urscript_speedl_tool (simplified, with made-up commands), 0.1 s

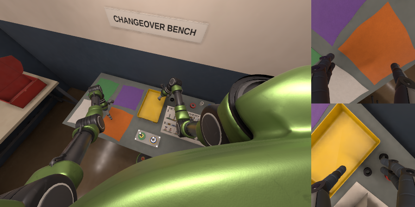R 82 841 512, -2 98 21, 87 -8 48, 80, tips 0 -49 145, 12 48 146, -12 48 146. L -416 858 376, 0 100 0, 37 0 -93, 126, tips 0 75 145, 12 -74 147, -12 -74 147. Base. Head -22 62. Camera 981, 0 88 47, 100 0 0

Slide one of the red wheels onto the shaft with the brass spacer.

right: speedl(in_tool([-0.100, 0.125, 0.068, 0.11, -0.13, -0.54]), a=5)
right: rq_move(93)
right: set_thumb([0.000, 0.000, 0.000])
right: set_index([0.000, 0.000, 0.000])
right: set_middle([0.000, 0.000, 0.000])
left: speedl(in_tool([0.000, 0.000, 0.000, 0.00, 0.00, 0.00]), a=5)
left: rq_move(0)
left: set_thumb([0.000, 0.000, 0.000])
left: set_index([0.000, 0.000, 0.000])
left: set_middle([0.000, 0.000, 0.000])
set_base([0.000, 0.000, 0.00])
set_head([0.00, 0.00])
